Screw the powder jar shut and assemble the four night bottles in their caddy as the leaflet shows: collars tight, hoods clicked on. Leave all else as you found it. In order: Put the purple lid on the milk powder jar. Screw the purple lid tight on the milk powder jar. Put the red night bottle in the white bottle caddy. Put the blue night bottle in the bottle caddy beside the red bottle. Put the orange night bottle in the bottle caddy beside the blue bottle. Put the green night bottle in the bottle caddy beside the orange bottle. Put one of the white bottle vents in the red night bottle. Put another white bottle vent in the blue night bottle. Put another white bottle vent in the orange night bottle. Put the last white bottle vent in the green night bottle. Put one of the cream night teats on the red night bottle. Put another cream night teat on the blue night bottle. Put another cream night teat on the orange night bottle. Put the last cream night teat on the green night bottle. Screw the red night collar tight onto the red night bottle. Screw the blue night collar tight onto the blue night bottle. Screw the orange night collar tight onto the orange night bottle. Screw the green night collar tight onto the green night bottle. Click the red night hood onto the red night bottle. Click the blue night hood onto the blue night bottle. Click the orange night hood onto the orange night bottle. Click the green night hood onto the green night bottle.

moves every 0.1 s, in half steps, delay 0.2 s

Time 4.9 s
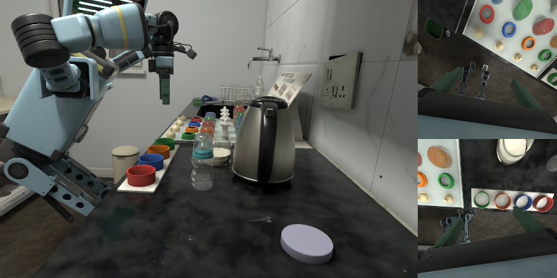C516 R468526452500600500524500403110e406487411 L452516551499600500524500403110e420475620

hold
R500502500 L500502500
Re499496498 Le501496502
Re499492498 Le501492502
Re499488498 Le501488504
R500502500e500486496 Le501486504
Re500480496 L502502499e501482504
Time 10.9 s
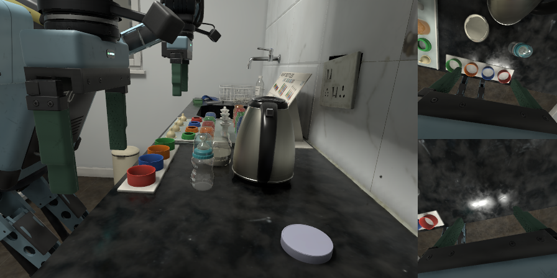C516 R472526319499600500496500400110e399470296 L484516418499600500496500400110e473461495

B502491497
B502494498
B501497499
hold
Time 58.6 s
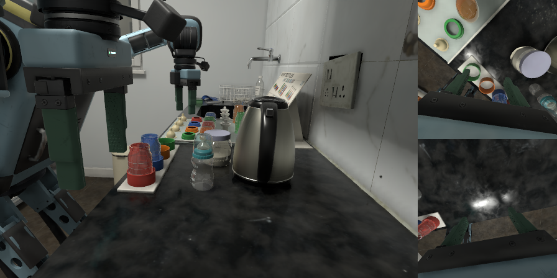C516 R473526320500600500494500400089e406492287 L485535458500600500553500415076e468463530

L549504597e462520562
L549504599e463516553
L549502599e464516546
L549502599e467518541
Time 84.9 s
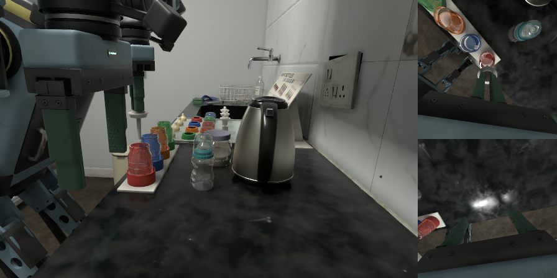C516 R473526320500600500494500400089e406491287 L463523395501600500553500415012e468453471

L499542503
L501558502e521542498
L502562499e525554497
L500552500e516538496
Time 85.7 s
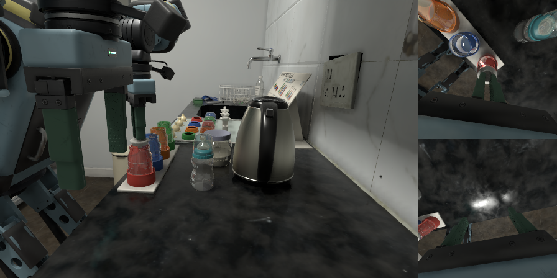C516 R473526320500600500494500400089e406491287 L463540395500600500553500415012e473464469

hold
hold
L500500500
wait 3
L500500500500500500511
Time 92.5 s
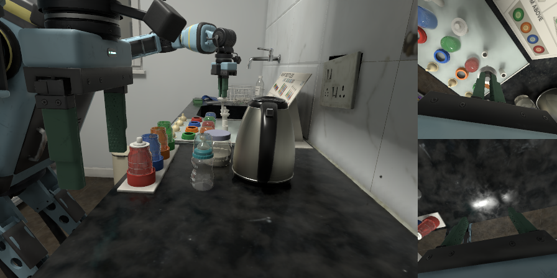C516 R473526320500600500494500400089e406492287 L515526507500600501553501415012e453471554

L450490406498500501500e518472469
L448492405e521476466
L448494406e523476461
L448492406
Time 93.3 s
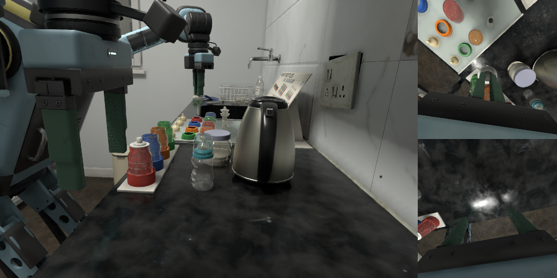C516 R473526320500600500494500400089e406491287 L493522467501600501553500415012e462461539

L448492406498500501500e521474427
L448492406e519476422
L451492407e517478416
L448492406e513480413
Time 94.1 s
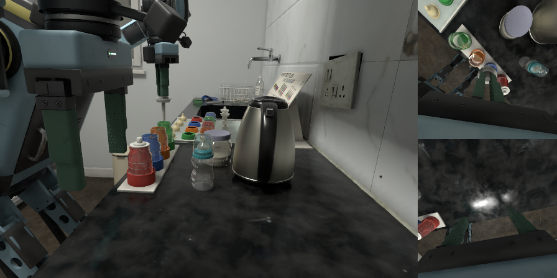C516 R473526320500600500494500400089e406491287 L470519426501600501554500416012e470450505

L484526470498500501500e505508468
L494518490
hold
L500500500
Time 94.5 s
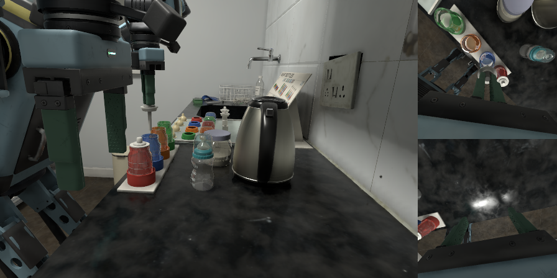C516 R473526320500600500494500400089e406491287 L464524416500600500554500416012e470450492

hold
L500504500
L501522502
L499542503
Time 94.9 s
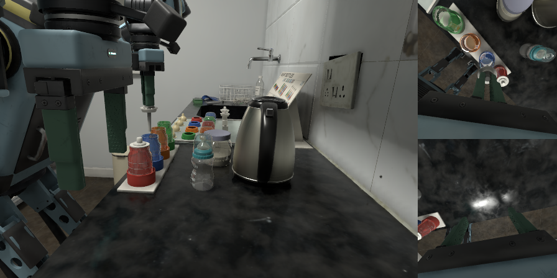C516 R473526320500600500494500400089e406491287 L464524416500600500554500416012e471451491

L499556503
L500560500
L500550500
L500538500e505512491
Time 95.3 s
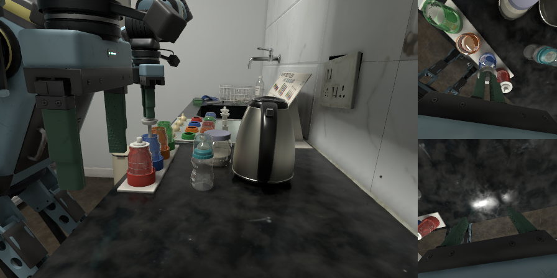C516 R473526320500600500494500400089e406491287 L464534416500600500554500416012e473454490

L500528500e504510494
L500522500e502506495
L500512500
hold
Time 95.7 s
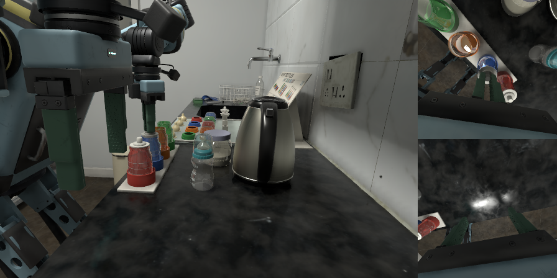C516 R473526320500600500494500400089e406491287 L464542416500600500554500416012e474458488

hold
L500500500
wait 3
L500500500500500500511
hold
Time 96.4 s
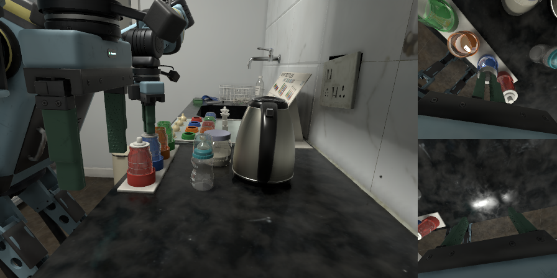C516 R473526320500600500494500400089e406491287 L464542416500600500554500416012e474458488

hold
hold
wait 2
L502482499
L504464505500500500512
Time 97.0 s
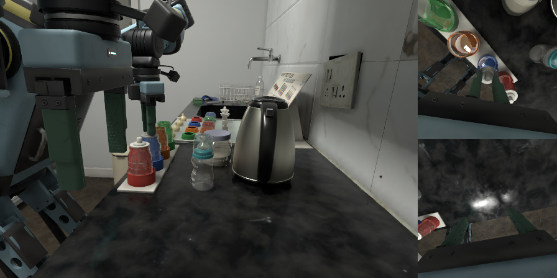C516 R473526320500600500494500400089e406491287 L464542416500600500554500416023e474458488

L514458531
L526462561
L536474582
L541490594e490500594
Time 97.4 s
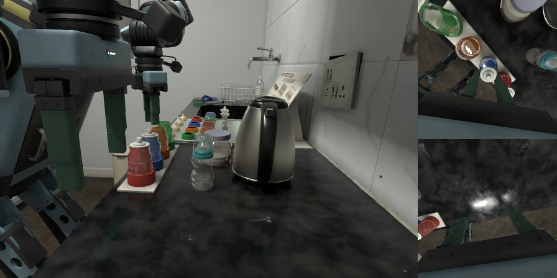C516 R473526320500600500494500400089e406491287 L466535421501600500554500416035e473456492

L543502595e486506596
L543504595e483512593
L542504597e478518592
L544504597e473518586
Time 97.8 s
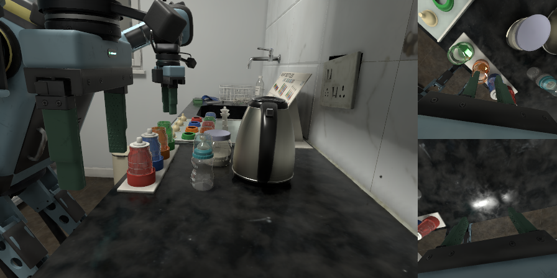C516 R473526320500600500494500400089e406491287 L475533441500600500554500416035e471456513

L544506597e470522583
L544504597e466522578
L542506597e464524572
L543506595e463526566
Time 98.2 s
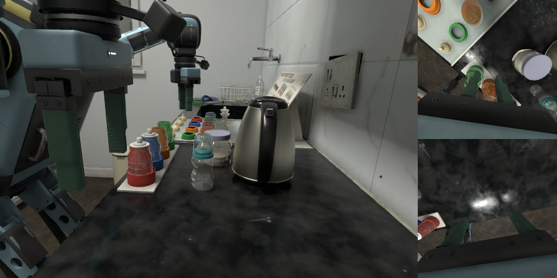C516 R473526320500600500494500400089e406491287 L485534462500600500553500415035e465460533

L544506597502500499500e461522560
L544504597
L544504597
L544506597
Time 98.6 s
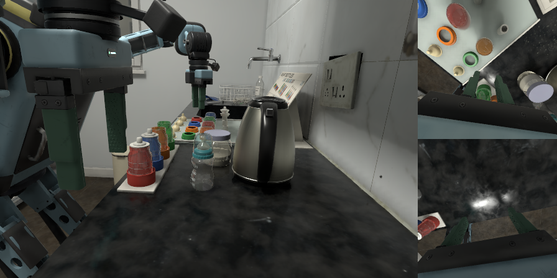C516 R473526320500600500494500400089e406491287 L495535483500600500553500415035e457465548

L542506597
L542506595e472516528
L543504595e479508519
L544502597
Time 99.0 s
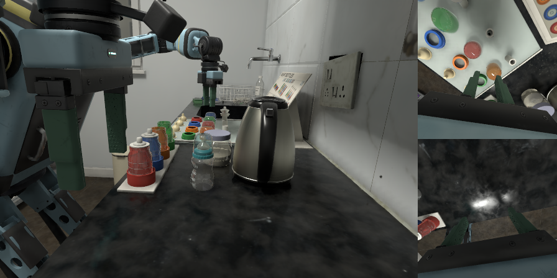C516 R473526320500600500494500400089e406491287 L504536504499600499553500415035e450471558

L544504597502500499500
L542508595
L541504589
L535504579
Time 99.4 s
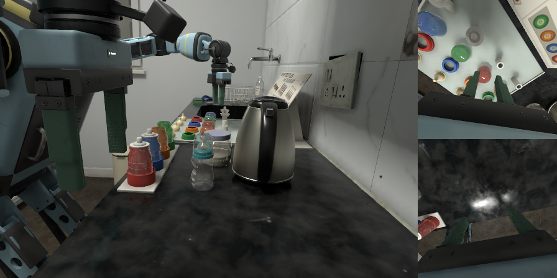C516 R473526320500600500494500400089e406491287 L514537525499600500553500415035e446474561

L528502560
L518502540e507498495
L510500520
hold
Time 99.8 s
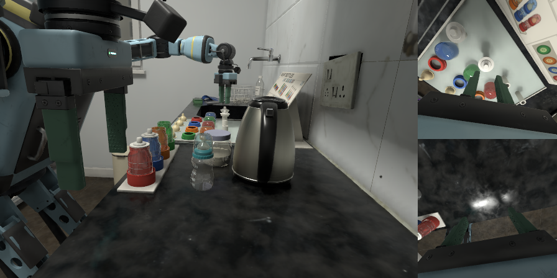C516 R473526320500600500494500400089e406491287 L521538541499600499553500415035e446477562

hold
hold
L500516500
L500530500
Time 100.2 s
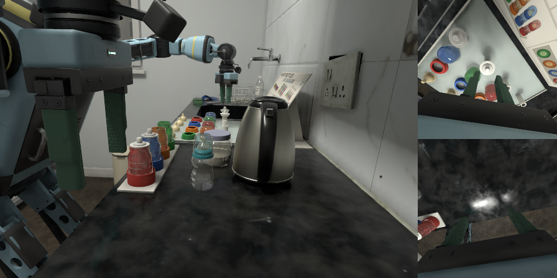C516 R473526320500600500494500400089e406491287 L522538542500600500553500415035e447476561

L499538498
L499536498
L500532500
L501524502
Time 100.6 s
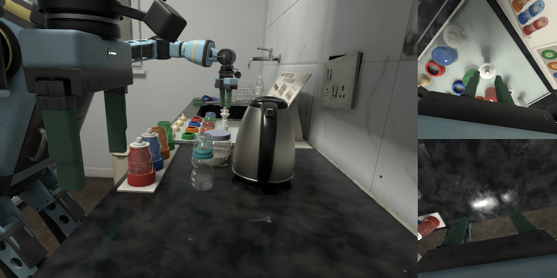C516 R473526320500600500494500400089e406491287 L522544542500600500553500415035e447478561

L500514500
hold
L500500500
L500500500500500500466
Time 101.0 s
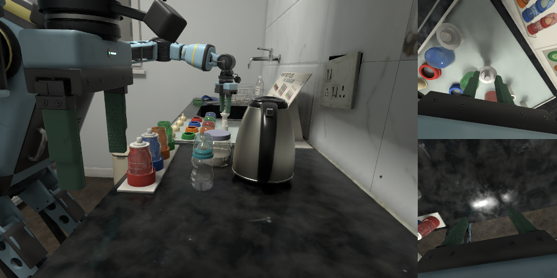C516 R473526320500600500494500400089e406491287 L522548542500600500553500415035e448480562

hold
hold
hold
hold
hold
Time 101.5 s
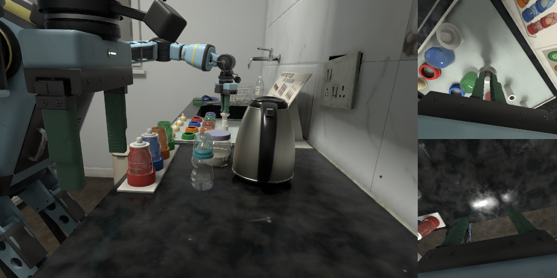C516 R473526320500600500494500400089e406491287 L522549542500600500553500415012e448480562

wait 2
L500478500
L500452500
L500426500e493472498
L495412493e492464497
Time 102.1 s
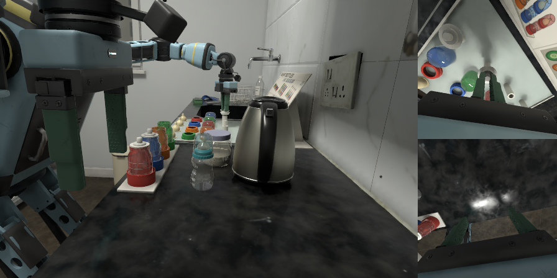C516 R474526320500600500494500400089e406491287 L522545542500600500553500415012e447480562

L481420462
L463442433
L453462413
L450478406
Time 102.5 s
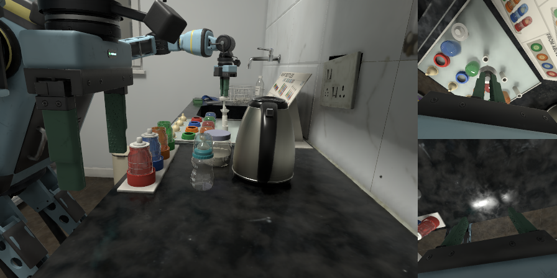C516 R473526320500600500494500400089e406491287 L519528537500600500553500415012e446473561

L449486402e498480494
L448488400e504474488
L448490400
L448490400
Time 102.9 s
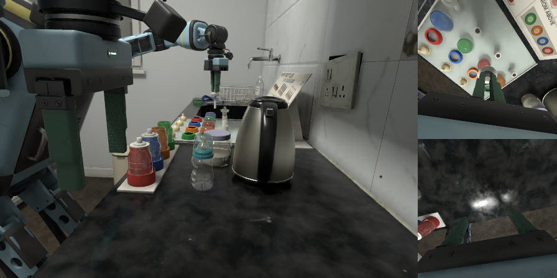C516 R473526320500600500494500400089e406491287 L508523517500600501553500415012e444470561

L448490400
L448490400e526470466
L449490402e527466459
L449488402e529466454
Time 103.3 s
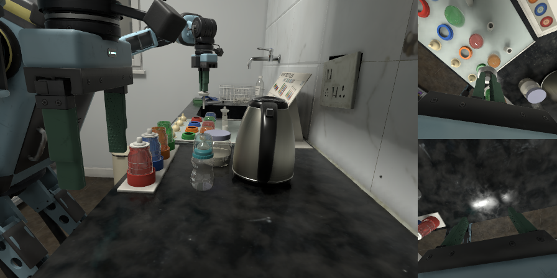C516 R473526320500600500494500400089e406491287 L496521495500600501553501415012e448465557

L448490400498500501500e531464447
L449488402e532462438
L449490402e537476436
L449490402e542488432
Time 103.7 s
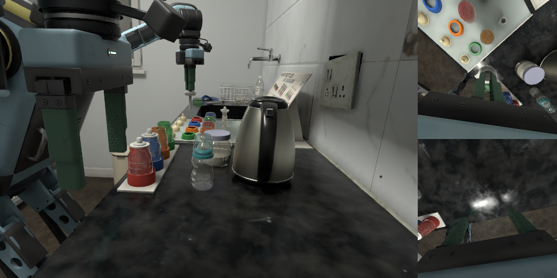C516 R473526320500600500494500400089e406491287 L485518473500600501553501416012e454457546

L449492402e539484423
L450496404e529476416
L452508409e525478415
L458520420e521486423
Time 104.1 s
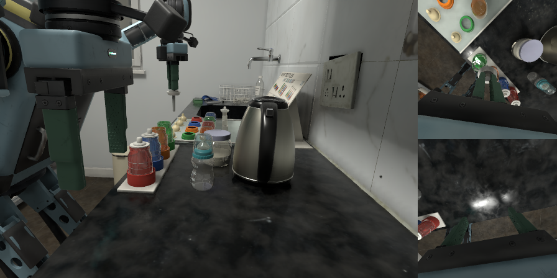C516 R473526320500600500494500400089e406491287 L473517452500600501553501416012e462452530

L473530446e518498446
L487534473e514508471
L497522493498500501500e507506491
hold
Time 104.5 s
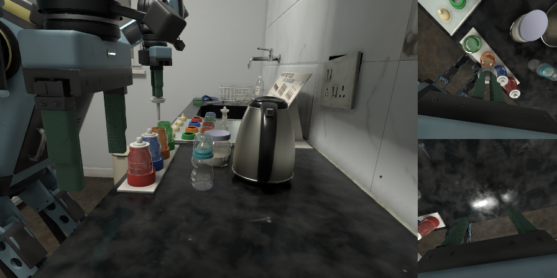C516 R473526320500600500494500400089e406491287 L466521437500600501553501415012e467449514

hold
hold
L500520500
L498542501
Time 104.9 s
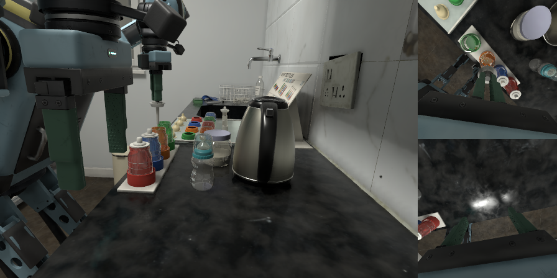C516 R473526320500600500494500400089e406491287 L465523437500600500554500416012e468449512

L500556500
L503560501
L500550500
L500536500
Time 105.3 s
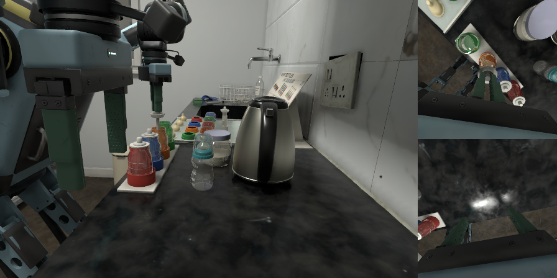C516 R473526320500600500494500400089e406491287 L465533437500600500554500416012e470453511

L500526500e504506494
L500522500
L500512500
hold
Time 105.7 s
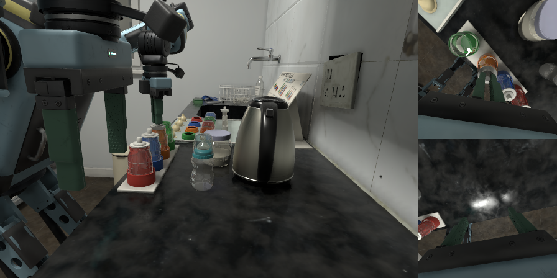C516 R473526320500600500494500400089e406491287 L465541437500600500554500416012e473457509

hold
L500500500500500500511
hold
hold
hold
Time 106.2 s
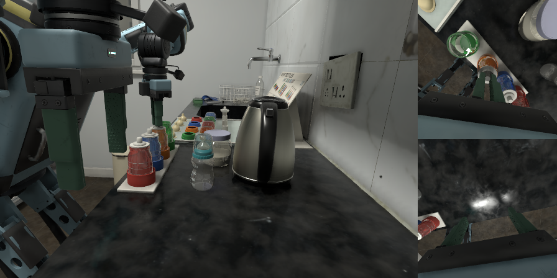C516 R473526320500600500494500400089e406491287 L465541437500600500553500415014e473457509

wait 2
L500480500
L502458506500500500512
L515452533
L527460564e474492577
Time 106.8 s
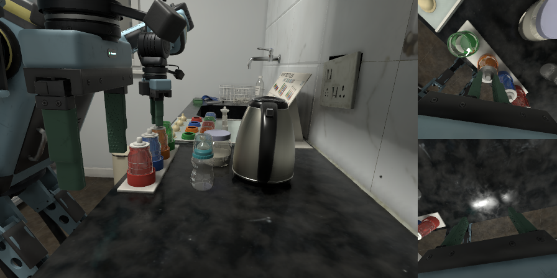C516 R473526320500600500494500400089e406491287 L465540437500600500553500416023e473457509

L537478589e468502594
L542494597e467516597
L545502598e464524594
L543504599e460528589
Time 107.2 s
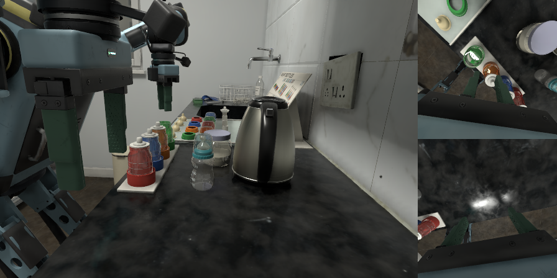C516 R473526320500600500494500400089e406491287 L471532449500600500553500415035e467455524

L544504601e455528582
L544506601
L543506599
L543506599
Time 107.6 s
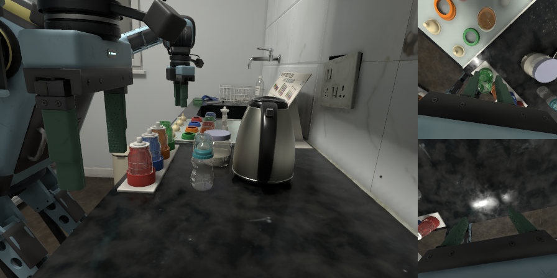C516 R473526320500600500494500400089e406491287 L480532471500600500553500415035e458461544

L543506599e454530552
L544506601e457524543
L543504599e461524537
L543504599e467526530
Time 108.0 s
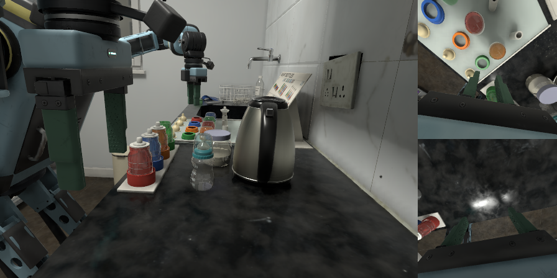C516 R473526320500600500494500400089e406491287 L490533493499600499553500415035e448469558

L544506601e471522524
L544506601e477516518
L543504599
L543506599
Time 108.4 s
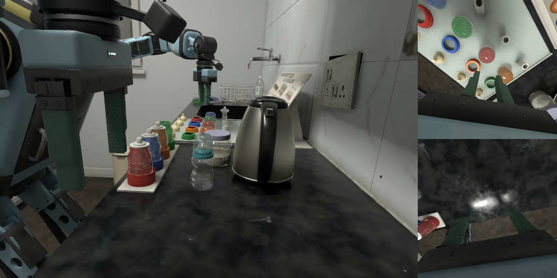C516 R473526320500600500494500400089e406491287 L499535515499600499553500415035e440474565

L545506598
L545504598
L543506599504500499500e509498494
L543506599
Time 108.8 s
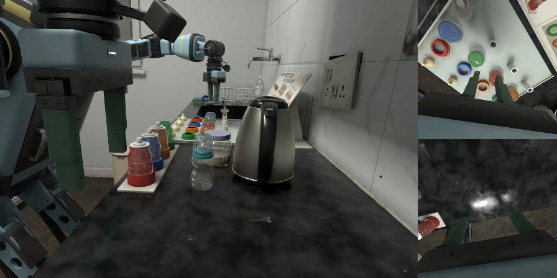C516 R473526320500600500494500400089e406491287 L509536537499600499553500415035e438478567

L543504593
L536504582
L528502562
L520502541
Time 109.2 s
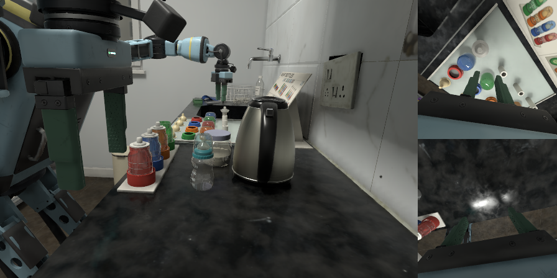C516 R473526320500600500494500400089e406491287 L518537559499600500553500415035e441478565

L512500519
hold
hold
hold
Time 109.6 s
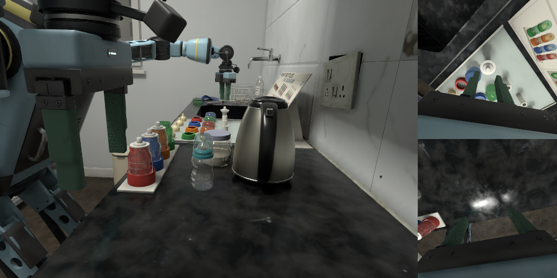C516 R473526320500600500494500400089e406491287 L523538569500600500553500415035e446479563

L503516501
L503530501
L502538499
L501538497
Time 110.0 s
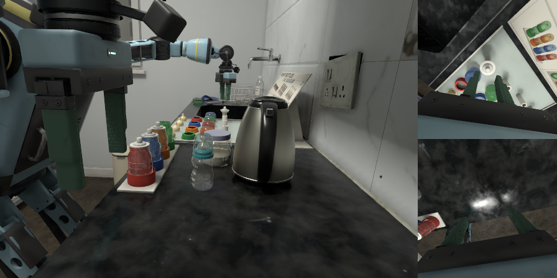C516 R473526320500600500494500400089e406491287 L523539569500600500553500415035e446479563

L502532499
L500524500
L500514500
hold
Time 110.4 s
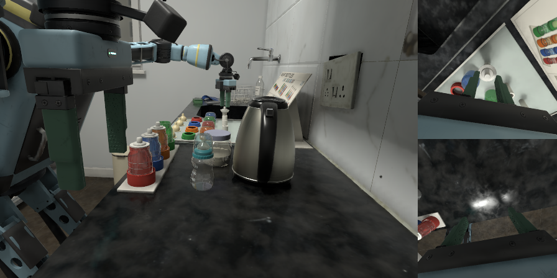C516 R473526320500600500494500400089e406491287 L523547568500600500553500415035e446482563

hold
L500498500500500500466
hold
L500500500
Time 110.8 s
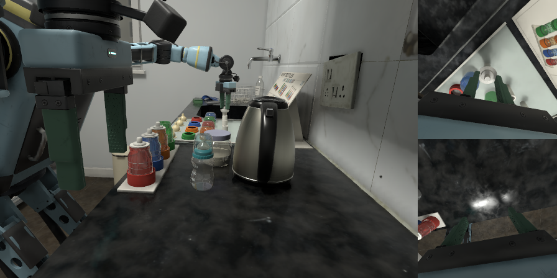C516 R473526320500600500494500400089e406491287 L523548568500600500553500415035e447483563

hold
hold
hold
L500480500
L500456500
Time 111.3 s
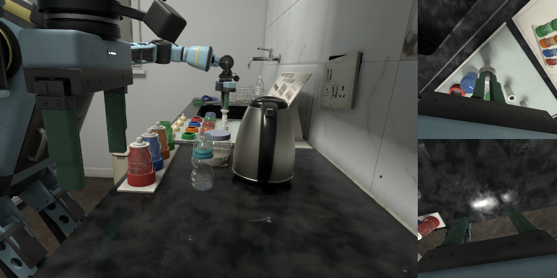C516 R473526320500600500494500400089e406491287 L523548568500600500553500415012e446483563

L500430500e499472496
L496416495e494462496
L484422470
L470438441
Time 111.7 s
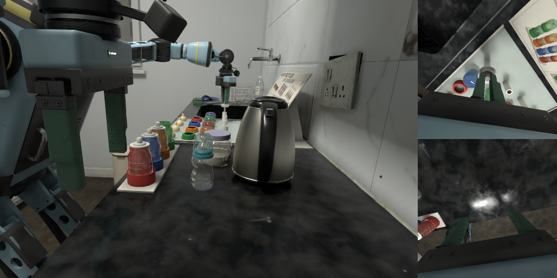C516 R473526320500600500494500400089e406491287 L523540568500600500553500415012e446480563

L461460421
L455476408498500501500
L452486405
L452488405
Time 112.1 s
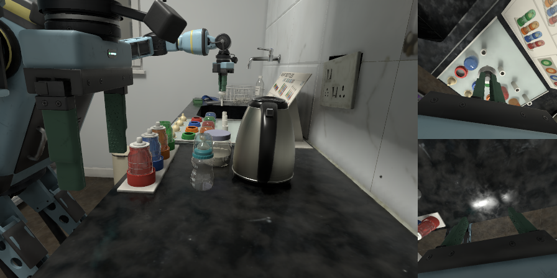C516 R473526320500600500494500400089e406491287 L518526557500600501553501415012e440474565

L451490403
L451490403
L452492405
L452492405
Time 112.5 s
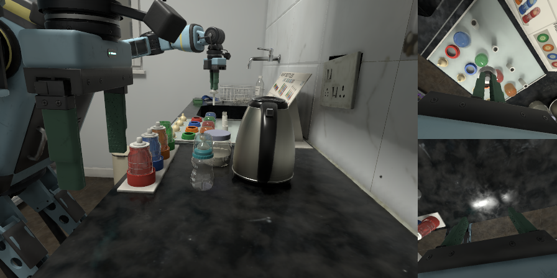C516 R473526320500600500494500400089e406491287 L507523537501600501553500415012e436474567

L451492403
L451490403
L451490403e524474478
L452492405e526466473
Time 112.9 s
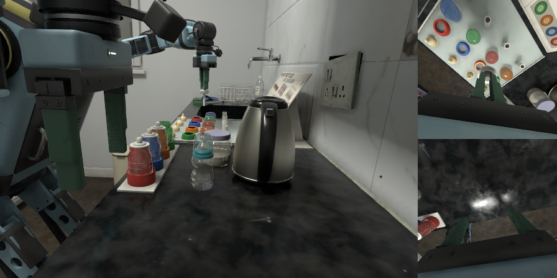C516 R473526320500600500494500400089e406491287 L497521516500600501553501415012e437472566

L452490405
L452490405
L451492403496500501500e544482459
L451492403
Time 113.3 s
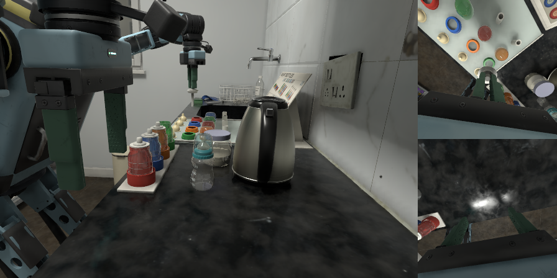C516 R473526320500600500494500400089e406491287 L486518496500600501553501415012e443466560

L452494405
L455498406
L457510412e541468430
L462522425e535474435
